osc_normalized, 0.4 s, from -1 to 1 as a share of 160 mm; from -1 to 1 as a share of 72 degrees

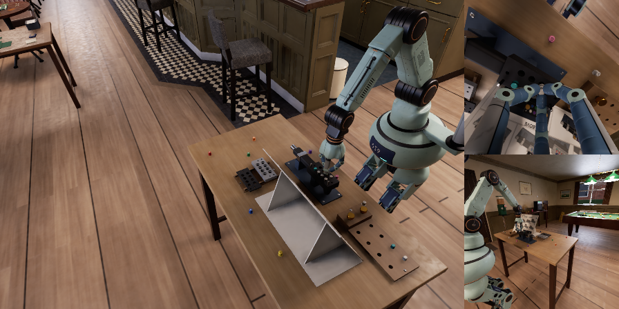R 432 81 120, 1 0 -100, -9 100 0, 7, tips 0 -12 146, 10 6 146, -10 6 146. Base. Camera 1058 739 1003, -24 -70 -67, -92 39 -8

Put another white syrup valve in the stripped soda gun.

[0.005, -0.001, -0.040, 0.000, 0.000, 0.000, 1.00, 0.000, 0.000, 0.000, 0.000, 0.000, 0.000, 0.000, 0.000, 0.000, 0.000, 0.000, 0.000]
